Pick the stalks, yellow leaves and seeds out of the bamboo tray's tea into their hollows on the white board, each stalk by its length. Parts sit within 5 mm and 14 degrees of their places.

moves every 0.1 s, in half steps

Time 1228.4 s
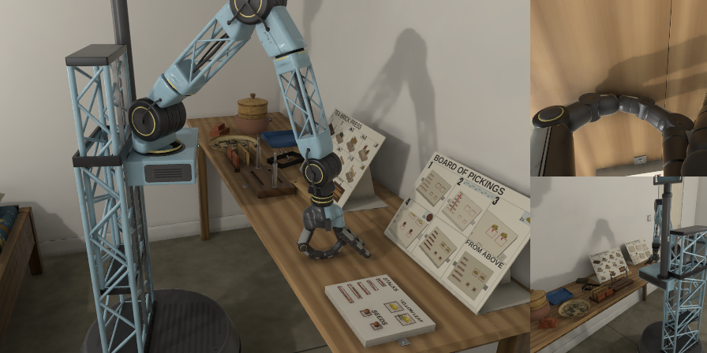C524 R545700538507600501599493514000t500489659i530622659m500508662r470621660e497527562

R500488500
R498482501t500506499e493488512
R500478500t500503497i500502498m500493496r500502498
R502472501t500504497i500498501m500491495r500499501
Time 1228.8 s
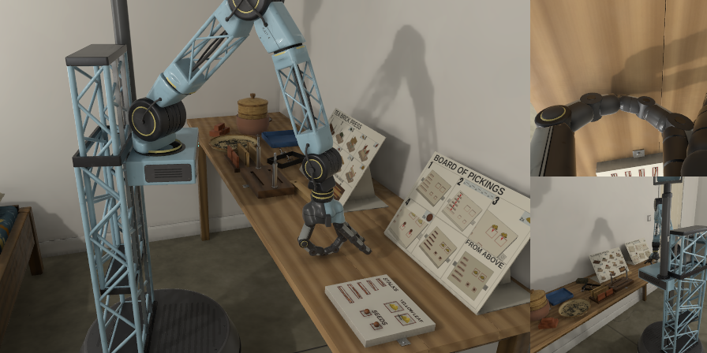C524 R545696538507600501599493514000t500490659i530621660m500508663r470621661e496525564

R500468500i500496503r500497503
R500476500t500504497i500496503r500496503
Ri500499501r500496503
Ri500501499r500496503
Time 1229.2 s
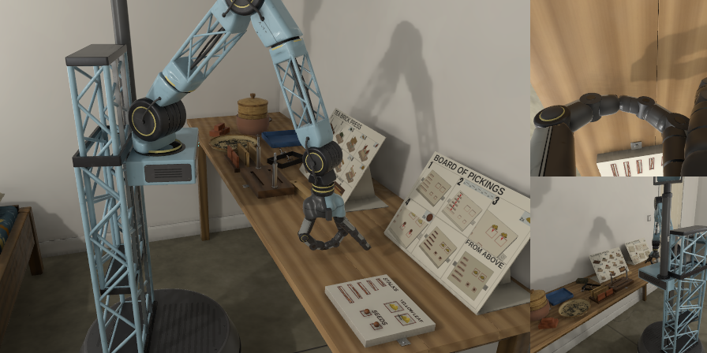C524 R545693538507600501599493514000t500490659i530613667m500508662r470616664e493522566

Ri500501499r500495504
Rr500495503
Ri500497502r500498501
Ri500496502
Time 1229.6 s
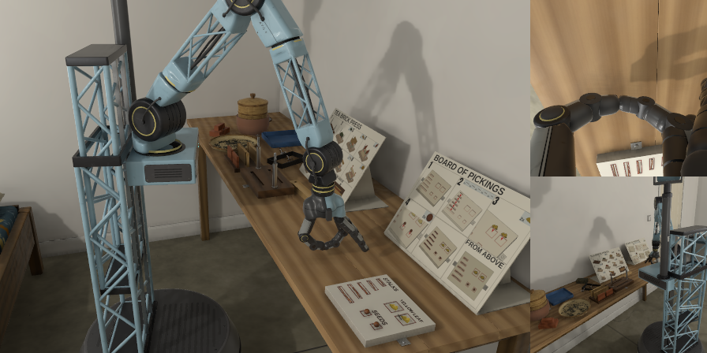C524 R545693538507600501599493514000t500490659i530612667m500508662r470611668e494522566

Ri500496502r500496502
Ri500496502r500495503
Ri500496503r500495503
Rr500497502
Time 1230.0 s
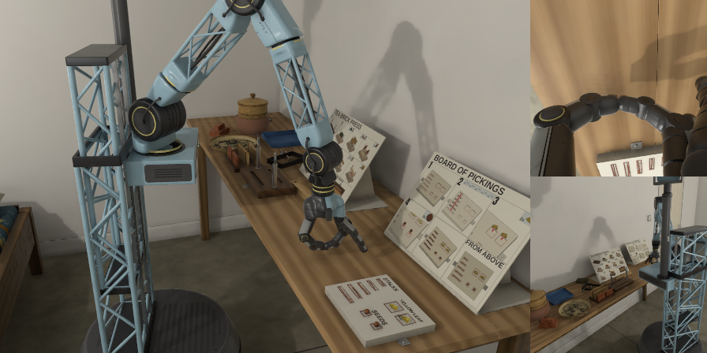C524 R545693538507600501599493514000t500490659i530607670m500508662r470607670e494522566

hold
Ri500499500
Ri500500499
Ri500500499
